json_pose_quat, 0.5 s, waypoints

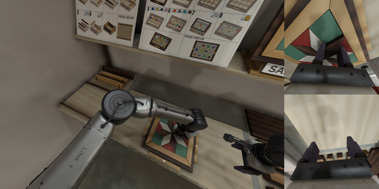R 319 -412 121, 0 0 -100, 94 -34 0, 80. L 427 -205 62, 0 0 -100, -91 -42 0, 37. Base. Head 5 51. Camera 236 7 617, 63 6 -78, 9 -100 0
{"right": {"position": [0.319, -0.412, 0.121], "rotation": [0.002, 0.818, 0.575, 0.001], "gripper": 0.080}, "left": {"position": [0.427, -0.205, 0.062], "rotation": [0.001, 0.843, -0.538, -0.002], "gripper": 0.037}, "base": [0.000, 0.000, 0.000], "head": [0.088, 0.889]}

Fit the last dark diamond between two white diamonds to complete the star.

{"right": {"position": [0.319, -0.412, 0.122], "rotation": [-0.002, 0.821, 0.571, 0.001]}, "left": {"position": [0.426, -0.205, 0.053], "gripper": 0.052}}
